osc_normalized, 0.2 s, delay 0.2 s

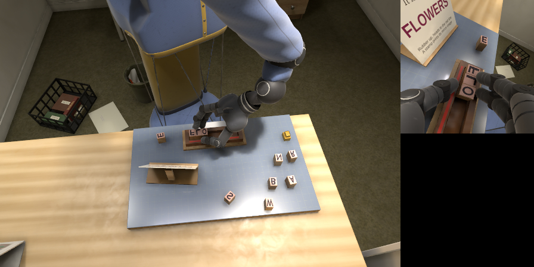R 550 -151 879, -31 -59 -75, -95 16 27, 29, tips 0 -26 177, 15 24 178, -15 26 179. Camera 944 -335 1572, -48 21 -85, 46 89 -4

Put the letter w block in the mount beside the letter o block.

[0.010, 0.003, 0.107, 0.012, -0.015, 0.000, 0.57, 0.000, 0.000, 0.006, 0.000, 0.000, 0.000, 0.000, 0.000, 0.000]
